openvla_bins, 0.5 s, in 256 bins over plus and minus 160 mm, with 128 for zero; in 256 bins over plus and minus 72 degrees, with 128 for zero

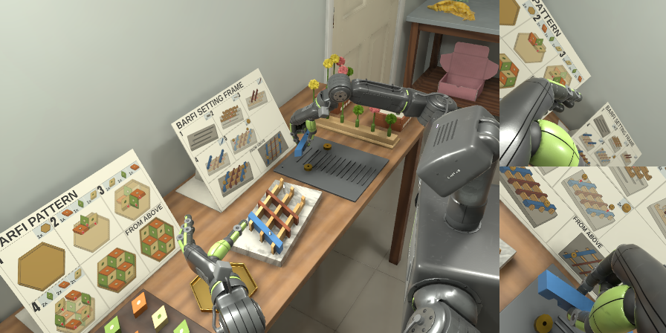R 166 -77 1473, 7 80 60, -92 -17 34, 5, tips 15 32 124, 15 60 126, 7 44 65, -9 41 57, -21 40 52. L -69 114 936, 24 -67 71, 95 2 -30, 96, tips 15 12 123, 21 -106 124, 4 -106 125, -13 -107 122, -28 -104 102. Base. Camera 932, -7 -80 -59

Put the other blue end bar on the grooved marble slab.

119 153 96 127 107 113 0 128 128 128 128 128 128 128 129 128 127 129 128 128 129 127 128 128 128 128 128 128 255 128 128 128 128 128 128 128 128 128 128 128 128 128 128 128 128 128 128
